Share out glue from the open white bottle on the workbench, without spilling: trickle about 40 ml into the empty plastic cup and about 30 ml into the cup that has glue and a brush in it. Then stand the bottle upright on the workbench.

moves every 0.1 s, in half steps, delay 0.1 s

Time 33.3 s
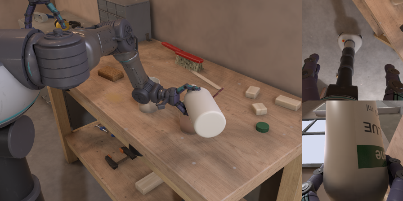C531 R526612431587496451501600494069t500463596i508543596m492542596e473563433 L427557445500600500599500485083t500550596i508451597m492451597e372517437

hold
hold
hold
hold
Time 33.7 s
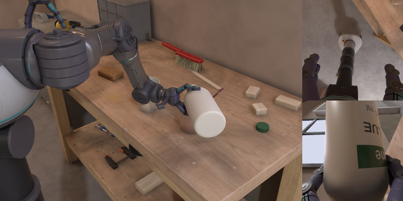C531 R526612431587496451501600494069t500463596i508543596m492542596e473563433 L427557445500600500599500485083t500550596i508451597m492451597e372517437

hold
hold
hold
hold
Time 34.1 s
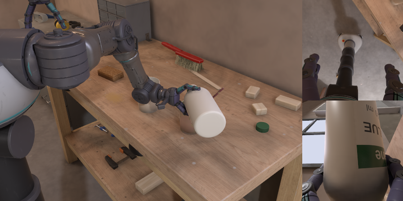C531 R526612431587496451501600494069t500463596i508543596m492542596e473563433 L427557445500600500599500485083t500550596i508451597m492451597e372517437

hold
R499498499503500500500
R500504497514500501500
R500510494527500503500
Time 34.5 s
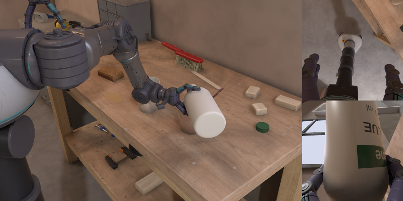C531 R526612431587498451501600497069t500463596i508543596m492542596e473563433 L427557445500600500599500485083t500550596i508451597m492451597e372517437

R500506494530500503500
R499498496530500503500
R499492499527500503500
R499490499524500503500
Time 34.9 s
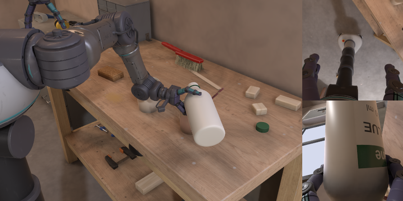C531 R526613430587513452498598522069t500463596i508543596m492542596e474557433 L427557445500600500599500485083t500550596i508451597m492451597e372517437

R500492500521500503500
R500494500515500502500e509482498
R499496499508500501500
hold
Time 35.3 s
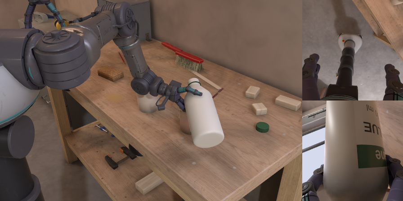C531 R526612430587520455496594534069t500463596i508543596m492542596e475552433 L427557445500600500599500485083t500550596i508451597m492451597e372517437

hold
hold
hold
hold
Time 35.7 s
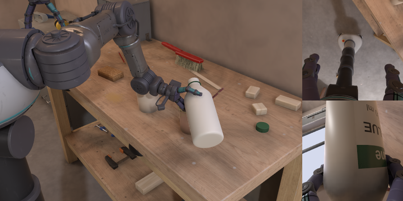C531 R526612430587520455496594534069t500463596i508543596m492542596e475552433 L427557445500600500599500485083t500550596i508451597m492451597e372517437

hold
hold
hold
hold
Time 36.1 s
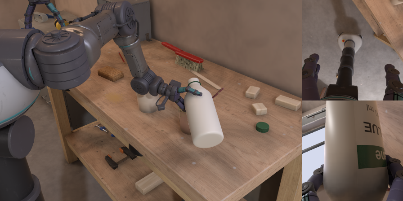C531 R526612430587520455496594534069t500463596i508543596m492542596e475552433 L427557445500600500599500485083t500550596i508451597m492451597e372517437

hold
hold
hold
hold
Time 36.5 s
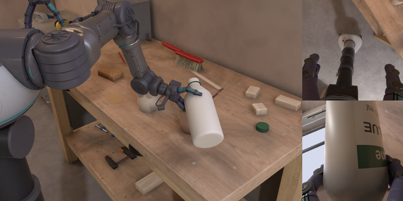C531 R526612430587520455496594534069t500463596i508543596m492542596e475552433 L427557445500600500599500485083t500550596i508451597m492451597e372517437

R502482496506502500500
R503468492517504501500
R507464486525506502500
R508466482531508502500
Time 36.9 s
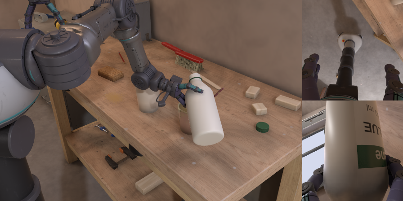C531 R526608429586525455496590543069t500463596i508543596m492542596e475548433 L427557445500600500599500485083t500550596i508451597m492451597e372517437

R508472479531510502500
R508480479533510501500
R508488479533508501500e517466483
R508494479533508501500
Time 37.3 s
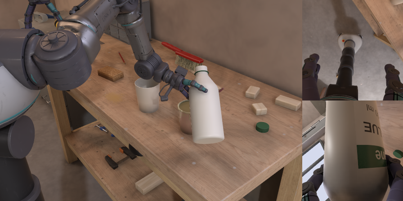C531 R529603424582539458499574567069t500463596i508543596m492542596e478535429 L427557445500600500599500485083t500550596i508451597m492451597e372517437

R508498479533510501500
R508502482533510498500
R508504482533508498500
R507506481533508498500
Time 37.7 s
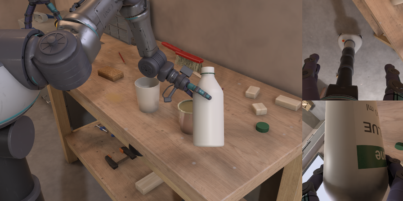C531 R531604421580547463504557582069t500463596i508543596m492542596e480532426 L427557445500600500599500485083t500550596i508451597m492451597e372517437

R505508482533508498500
R505508485533508498500
R505510488533508498500
R504512489533510495500e518498490
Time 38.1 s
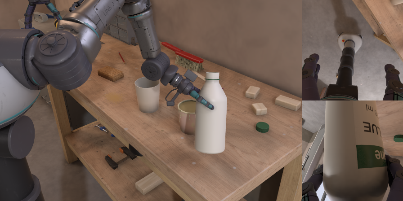C531 R532606417579555471510534593069t500462596i508543596m492542596e482530425 L427557445500600500599500485083t500550596i508451597m492451597e372517437

R502514490533510495500e523504487
R503514492533508495500
R502514493529508493500
R500518494524506494500
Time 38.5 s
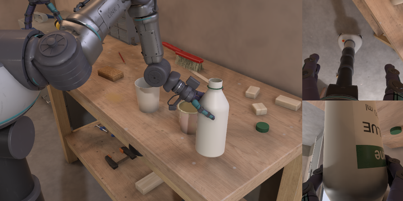C531 R533611415579558481519507598069t500462596i508542596m492542596e487531422 L427557445500600500599500485083t500550596i508451597m492451597e372517437

R500530494514504498500
R500538497
R500534500501500499500
R499524499
